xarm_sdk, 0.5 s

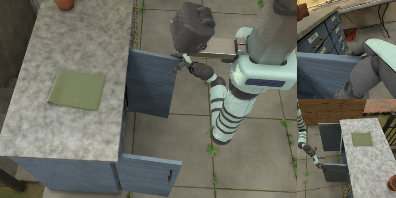R 231 -377 806, 76 -6 -65, -8 -100 0, 96, tips 15 -11 123, 25 100 126, 5 104 125, -16 104 122, -39 99 105. Base. Camera 321 568 2102, 2 -48 -87, -100 -8 3
arm.set_servo_cartesian([231.1, -377.4, 806.1, 179.8, -49.6, -4.2])
arm.set_gripper_position(850)
arm.move_thumb(14.9, -10.6, 123.4)
arm.move_index(25.4, 100.0, 126.1)
arm.move_middle(5.0, 104.3, 124.7)
arm.move_ring(-15.9, 103.9, 121.5)
arm.move_little(-39.1, 99.2, 104.7)
base.move(0.0, 0.0, 0.0)

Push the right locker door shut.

arm.set_servo_cartesian([269.2, -266.2, 803.7, 180.1, -50.8, 1.3])
arm.move_thumb(15.0, -10.8, 123.4)
arm.move_index(25.7, 104.9, 124.3)
arm.move_middle(5.0, 104.4, 125.7)
arm.move_ring(-16.3, 104.1, 121.5)
arm.move_little(-39.8, 101.2, 103.5)
base.move(0.0, -0.1, 0.0)
